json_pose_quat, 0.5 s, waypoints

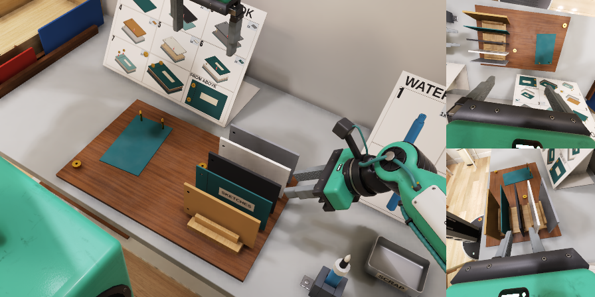R 517 -212 152, -6 71 -71, 100 8 0, 36. L 575 52 334, 0 0 -100, 0 100 0, 110. Base. Camera 44 -311 771, 57 32 -76, 56 -83 7
{"right": {"position": [0.517, -0.212, 0.152], "rotation": [0.282, -0.627, -0.678, -0.260], "gripper": 0.036}, "left": {"position": [0.575, 0.052, 0.334], "rotation": [0.001, 0.001, -1.000, -0.001], "gripper": 0.110}, "base": [0.000, 0.000, 0.000]}

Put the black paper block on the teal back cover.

{"right": {"position": [0.513, -0.169, 0.108], "rotation": [0.281, -0.628, -0.678, -0.257]}, "left": {"position": [0.576, 0.052, 0.334]}, "base": [0.000, 0.000, -0.001]}
